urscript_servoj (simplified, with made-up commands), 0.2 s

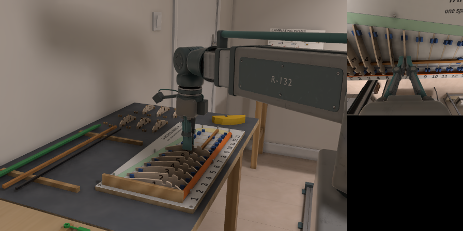R joints 39 87 40 38 0 -88 -39, 469 -334 47, -1 0 -100, 0 -100 0, 3. Torso joints 659. Camera 171 502 397, 36 -89 -29, -92 -39 2
servoj([0.6724, 1.5247, 0.040, 0.038, -0.0020, -1.5298, -0.6753])
rq_move(247)
set_torso([0.659])

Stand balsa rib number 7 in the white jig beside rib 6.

servoj([0.6759, 1.5042, 0.041, 0.039, 0.0063, -1.5121, -0.6794])
rq_move(255)
